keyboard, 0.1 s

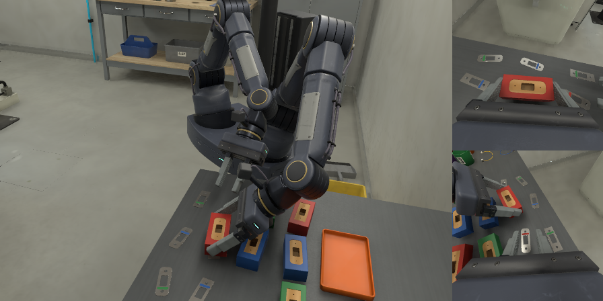R 29 513 748, -36 69 -63, -87 0 50, 34. L 7 538 611, -73 68 8, 10 0 99, 100. Camera 578, 2 49 87, 100 -5 0

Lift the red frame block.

R> d2 f2 s1 L> x7
